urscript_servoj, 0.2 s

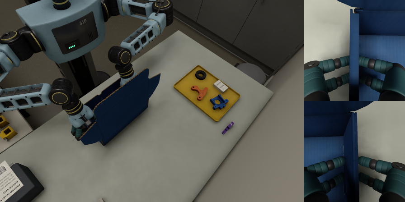R joints 101 61 -94 119 -102 78 -32, 499 -206 18, 40 5 -91, 5 -100 -3, 19, tips 19 -22 110, 19 13 109, -19 14 110, -19 -25 110. L joints 102 24 -95 107 -104 85 -3, 488 31 10, 40 3 -92, 6 -100 -1, 3, tips 19 10 107, 19 -10 108, -19 -10 107, -19 9 108. Torso joints 467. Base. Camera 830 -255 739, -34 38 -86, 68 73 6
servoj([1.7679, 1.0565, -1.6425, 2.0806, -1.7716, 1.3552, -0.5601]) # right
rq_move(211) # right
set_thumb([0.019, -0.022, 0.110]) # right
set_index([0.019, 0.013, 0.109]) # right
set_middle([-0.019, 0.014, 0.110]) # right
set_ring([-0.019, -0.025, 0.110]) # right
servoj([1.7730, 0.4185, -1.6607, 1.8593, -1.8105, 1.4905, -0.0504]) # left
rq_move(248) # left
set_thumb([0.019, 0.010, 0.107]) # left
set_index([0.019, -0.010, 0.108]) # left
set_middle([-0.019, -0.010, 0.107]) # left
set_ring([-0.019, 0.009, 0.108]) # left
set_torso([0.467])
set_base([0.000, 0.000, 0.0000])

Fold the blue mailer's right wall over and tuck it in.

servoj([1.7644, 1.0567, -1.6437, 2.0731, -1.7714, 1.3502, -0.5670]) # right
rq_move(223) # right
set_thumb([0.019, -0.019, 0.108]) # right
set_index([0.019, 0.010, 0.107]) # right
set_middle([-0.019, 0.011, 0.108]) # right
set_ring([-0.019, -0.021, 0.108]) # right
servoj([1.7685, 0.4249, -1.6673, 1.8690, -1.8236, 1.4799, -0.0534]) # left
rq_move(255) # left
set_thumb([0.019, 0.002, 0.102]) # left
set_index([0.019, 0.003, 0.098]) # left
set_middle([-0.019, 0.004, 0.094]) # left
set_ring([-0.019, -0.004, 0.098]) # left
set_base([0.000, 0.000, 0.0005])
